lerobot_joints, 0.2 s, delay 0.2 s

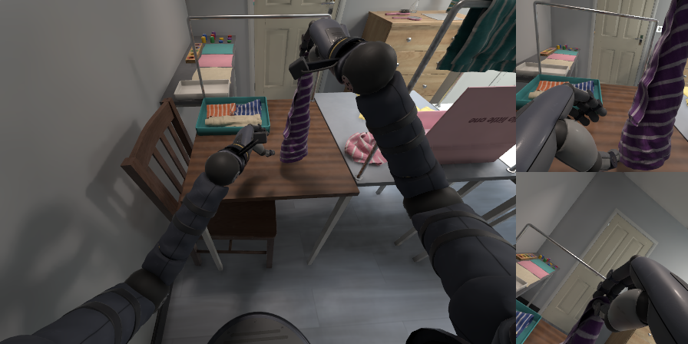R joints 58 29 -30 115 14 -73 36, 651 -158 1171, 74 8 -67, 66 8 74, 0, tips 16 44 122, 20 57 124, 4 55 124, -12 53 122, -27 55 110. L joints 29 3 -36 108 -1 -60 69, 596 -68 955, 39 -68 -62, -92 -24 -31, 49, tips 15 -14 124, 21 -79 125, 4 -78 125, -13 -80 122, -28 -81 109. Torso joints 638. Base. Head -4 48. Camera 129 -6 1347, 67 -5 -74, -7 -100 0
{"right_j1.pos": 57.8, "right_j2.pos": 29.0, "right_j3.pos": -29.7, "right_j4.pos": 114.6, "right_j5.pos": 14.0, "right_j6.pos": -72.7, "right_j7.pos": 35.8, "right_grip.pos": 0, "right_thumb_x.pos": 15.5, "right_thumb_y.pos": 44.3, "right_thumb_z.pos": 121.6, "right_index_x.pos": 20.5, "right_index_y.pos": 57.0, "right_index_z.pos": 124.4, "right_middle_x.pos": 3.7, "right_middle_y.pos": 54.7, "right_middle_z.pos": 123.7, "right_ring_x.pos": -12.4, "right_ring_y.pos": 53.1, "right_ring_z.pos": 121.9, "right_little_x.pos": -27.3, "right_little_y.pos": 55.0, "right_little_z.pos": 109.5, "left_j1.pos": 28.7, "left_j2.pos": 2.6, "left_j3.pos": -35.7, "left_j4.pos": 107.9, "left_j5.pos": -0.5, "left_j6.pos": -60.0, "left_j7.pos": 68.9, "left_grip.pos": 51, "left_thumb_x.pos": 15.1, "left_thumb_y.pos": -14.5, "left_thumb_z.pos": 124.0, "left_index_x.pos": 20.7, "left_index_y.pos": -79.2, "left_index_z.pos": 125.2, "left_middle_x.pos": 3.8, "left_middle_y.pos": -78.5, "left_middle_z.pos": 125.4, "left_ring_x.pos": -12.9, "left_ring_y.pos": -79.8, "left_ring_z.pos": 121.8, "left_little_x.pos": -27.7, "left_little_y.pos": -81.3, "left_little_z.pos": 109.4, "t1.pos": 637.7, "forward.pos": 0.0, "left.pos": 0.0, "turn_left.pos": 0.0, "pan.pos": -4.1, "tilt.pos": 48.0}

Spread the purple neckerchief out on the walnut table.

{"right_j1.pos": 57.8, "right_j2.pos": 29.1, "right_j3.pos": -29.7, "right_j4.pos": 114.6, "right_j5.pos": 14.1, "right_j6.pos": -72.7, "right_j7.pos": 35.8, "right_grip.pos": 0, "right_thumb_x.pos": 16.7, "right_thumb_y.pos": 49.1, "right_thumb_z.pos": 119.7, "right_index_x.pos": 20.2, "right_index_y.pos": 52.2, "right_index_z.pos": 122.7, "right_middle_x.pos": 3.7, "right_middle_y.pos": 54.2, "right_middle_z.pos": 123.4, "right_ring_x.pos": -12.4, "right_ring_y.pos": 53.1, "right_ring_z.pos": 121.9, "right_little_x.pos": -27.3, "right_little_y.pos": 55.0, "right_little_z.pos": 109.5, "left_j1.pos": 31.7, "left_j2.pos": -2.1, "left_j3.pos": -38.7, "left_j4.pos": 103.5, "left_j5.pos": -6.4, "left_j6.pos": -64.4, "left_j7.pos": 87.5, "left_grip.pos": 50, "left_thumb_x.pos": 15.1, "left_thumb_y.pos": -15.5, "left_thumb_z.pos": 124.0, "left_index_x.pos": 20.7, "left_index_y.pos": -78.6, "left_index_z.pos": 125.2, "left_middle_x.pos": 3.8, "left_middle_y.pos": -78.3, "left_middle_z.pos": 125.4, "left_ring_x.pos": -12.9, "left_ring_y.pos": -78.8, "left_ring_z.pos": 121.8, "left_little_x.pos": -27.8, "left_little_y.pos": -80.7, "left_little_z.pos": 109.4, "t1.pos": 637.8, "forward.pos": 0.2, "left.pos": 0.0, "turn_left.pos": 0.0, "pan.pos": -4.1, "tilt.pos": 48.0}
